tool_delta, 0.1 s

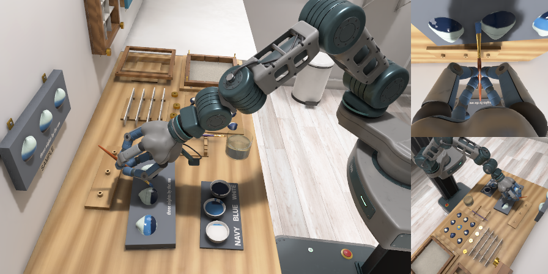R -146 571 560, -74 67 -1, -48 -54 -70, 12, tips 0 -15 156, 15 0 157, 0 16 156, -14 0 157. Base. Camera 670, 5 64 76, 100 -8 0

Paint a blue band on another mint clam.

R503509499500500500488t500506497i488496493m502492496r509496495
